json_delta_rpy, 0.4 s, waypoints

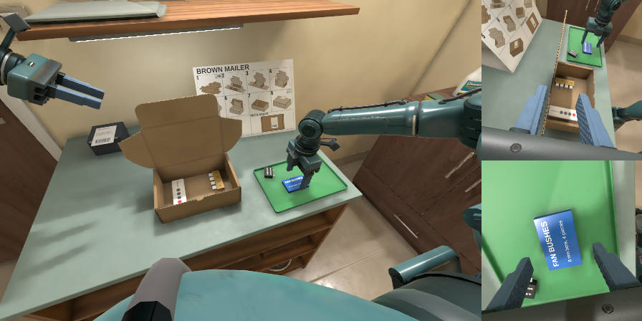R 461 -335 54, 1 1 -100, -100 -3 -1, 74. L 607 154 342, 0 -82 -57, -100 0 0, 37. Base. Head -18 45. Camera 107 -25 563, 67 -22 -71, -31 -95 0

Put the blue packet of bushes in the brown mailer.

{"right": {"position": {"x": 0.3, "y": -6.4, "z": -36.1}, "rotation": {"roll": 0.0, "pitch": 0.0, "yaw": 0.3}}, "left": {"position": {"x": 0.0, "y": 0.1, "z": 0.0}}, "head": {"pan": 0.1, "tilt": 0.0}}
